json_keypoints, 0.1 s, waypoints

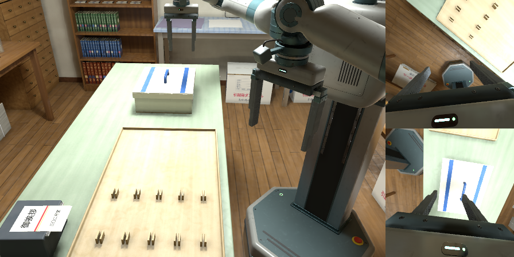R 273 -579 242, 0 0 -100, 70 -72 0, 80. L 550 67 257, 0 0 -100, 0 -100 0, 128. Base. Camera 1094 366 632, -58 -62 -53, -73 68 0
{"right": {"points": [272.3, -579.9, 361.8, 237.6, -543.6, 241.9, 307.4, -615.3, 241.8]}, "left": {"points": [549.9, 66.3, 376.9, 549.7, -7.4, 256.8, 549.7, 140.6, 257.1]}, "base": [0.0, 0.0, 0.000]}

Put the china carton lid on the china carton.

{"done": true}
